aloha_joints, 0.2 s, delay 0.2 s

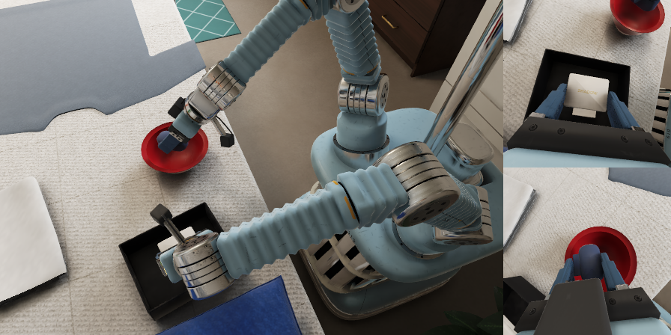R joints -40 22 -25 100 -49 50 83, 589 -183 654, 50 -30 -81, -63 -77 -10, 51. L joints -22 39 -27 69 33 70 92, 634 87 638, 12 -55 -82, -98 -21 0, 74. Torso joints 172. Camera 621 427 1333, -21 -55 -81, -94 35 0
[-0.391, 0.680, -0.479, 1.205, 0.568, 1.227, 1.610, 0.79, -0.704, 0.379, -0.431, 1.742, -0.848, 0.867, 1.456, 0.54, 0.172]

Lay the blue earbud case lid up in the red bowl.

[-0.379, 0.703, -0.475, 1.170, 0.575, 1.234, 1.613, 0.68, -0.734, 0.376, -0.464, 1.788, -0.950, 0.868, 1.493, 0.44, 0.172]
